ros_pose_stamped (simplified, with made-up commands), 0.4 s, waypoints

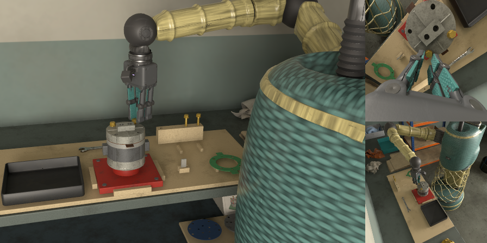R 655 -66 183, 0 1 -100, 100 8 0, 19. Base. Camera -247 658 642, 66 -65 -38, -69 -72 3
pose: {position: {x: 0.6548, y: -0.0656, z: 0.1828}, orientation: {x: -0.677, y: -0.736, z: -0.004, w: 0.001}}
gripper: {position: 0.0191}
base: {forward: 0.0000, left: 0.0000, turn_left: 0.000}

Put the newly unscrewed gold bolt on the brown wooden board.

pose: {position: {x: 0.6449, y: -0.0645, z: 0.1830}, orientation: {x: -0.828, y: -0.560, z: -0.004, w: 0.003}}
gripper: {position: 0.0072}
base: {forward: 0.0001, left: 0.0000, turn_left: 0.000}
